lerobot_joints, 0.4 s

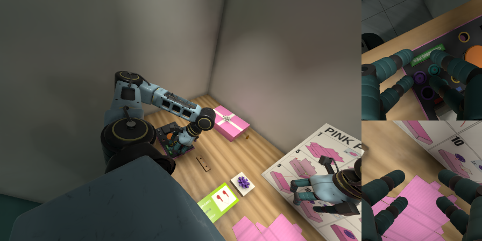R joints 82 24 -82 92 -97 94 -64, 478 -55 116, 0 0 -100, 65 -76 0, 36, tips 19 -26 131, 19 26 131, -19 26 131, -19 -26 131. L joints 73 84 -94 134 87 -108 -66, 221 351 68, -49 27 -83, 48 88 0, 17, tips 19 17 131, 19 -17 131, -19 -18 131, -19 17 131. Torso joints 643. Base. Head 60 46. Camera 94 71 564, 35 60 -72, 86 -51 0
{"right_j1.pos": 81.9, "right_j2.pos": 24.4, "right_j3.pos": -82.4, "right_j4.pos": 91.8, "right_j5.pos": -97.5, "right_j6.pos": 94.3, "right_j7.pos": -63.5, "right_grip.pos": 33, "right_thumb_x.pos": 18.5, "right_thumb_y.pos": -26.4, "right_thumb_z.pos": 131.2, "right_index_x.pos": 18.6, "right_index_y.pos": 26.2, "right_index_z.pos": 131.1, "right_middle_x.pos": -18.6, "right_middle_y.pos": 26.1, "right_middle_z.pos": 130.9, "right_ring_x.pos": -18.6, "right_ring_y.pos": -25.9, "right_ring_z.pos": 131.0, "left_j1.pos": 72.9, "left_j2.pos": 83.6, "left_j3.pos": -94.2, "left_j4.pos": 133.7, "left_j5.pos": 86.9, "left_j6.pos": -107.6, "left_j7.pos": -66.0, "left_grip.pos": 15, "left_thumb_x.pos": 18.5, "left_thumb_y.pos": 16.6, "left_thumb_z.pos": 130.5, "left_index_x.pos": 18.6, "left_index_y.pos": -16.9, "left_index_z.pos": 131.2, "left_middle_x.pos": -18.6, "left_middle_y.pos": -18.1, "left_middle_z.pos": 131.2, "left_ring_x.pos": -18.6, "left_ring_y.pos": 17.4, "left_ring_z.pos": 130.9, "t1.pos": 643.2, "forward.pos": 0.0, "left.pos": 0.0, "turn_left.pos": 0.0, "pan.pos": 59.6, "tilt.pos": 46.0}

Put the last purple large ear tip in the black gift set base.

{"right_j1.pos": 82.0, "right_j2.pos": 24.4, "right_j3.pos": -82.3, "right_j4.pos": 91.8, "right_j5.pos": -97.4, "right_j6.pos": 94.4, "right_j7.pos": -63.6, "right_grip.pos": 32, "right_thumb_x.pos": 18.5, "right_thumb_y.pos": -25.7, "right_thumb_z.pos": 130.8, "right_index_x.pos": 18.6, "right_index_y.pos": 26.4, "right_index_z.pos": 131.1, "right_middle_x.pos": -18.6, "right_middle_y.pos": 26.4, "right_middle_z.pos": 130.8, "right_ring_x.pos": -18.6, "right_ring_y.pos": -25.8, "right_ring_z.pos": 130.9, "left_j1.pos": 83.4, "left_j2.pos": 73.0, "left_j3.pos": -95.3, "left_j4.pos": 108.0, "left_j5.pos": 99.9, "left_j6.pos": -110.0, "left_j7.pos": -62.0, "left_grip.pos": 16, "left_thumb_x.pos": 18.5, "left_thumb_y.pos": 16.5, "left_thumb_z.pos": 131.5, "left_index_x.pos": 18.6, "left_index_y.pos": -16.4, "left_index_z.pos": 131.4, "left_middle_x.pos": -18.6, "left_middle_y.pos": -16.5, "left_middle_z.pos": 131.0, "left_ring_x.pos": -18.6, "left_ring_y.pos": 16.9, "left_ring_z.pos": 130.9, "t1.pos": 641.7, "forward.pos": 0.0, "left.pos": 0.0, "turn_left.pos": 0.0, "pan.pos": 59.5, "tilt.pos": 46.0}
